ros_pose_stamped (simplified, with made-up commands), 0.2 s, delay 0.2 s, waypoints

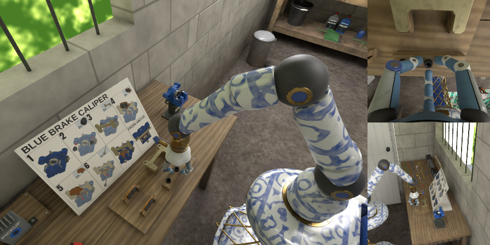R 493 103 54, 1 0 -100, -49 -87 0, 29, tips 0 -22 146, 19 11 146, -20 11 147. Base. Camera 299 450 786, 30 -58 -76, -85 -52 5
pose: {position: {x: 0.4932, y: 0.1032, z: 0.0544}, orientation: {x: 0.968, y: -0.251, z: 0.005, w: 0.000}}
gripper: {position: 0.0290}
thumb: {thumb_x: 0.0000, thumb_y: -0.0224, thumb_z: 0.1464}
index: {index_x: 0.0190, index_y: 0.0115, index_z: 0.1465}
middle: {middle_x: -0.0198, middle_y: 0.0114, middle_z: 0.1466}
base: {forward: 0.0000, left: 0.0000, turn_left: 0.000}

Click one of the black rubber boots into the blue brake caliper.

pose: {position: {x: 0.4929, y: 0.1036, z: 0.0524}, orientation: {x: 0.968, y: -0.249, z: 0.003, w: -0.002}}
gripper: {position: 0.0173}
thumb: {thumb_x: 0.0000, thumb_y: -0.0155, thumb_z: 0.1468}
index: {index_x: 0.0142, index_y: 0.0078, index_z: 0.1466}
middle: {middle_x: -0.0143, middle_y: 0.0081, middle_z: 0.1466}
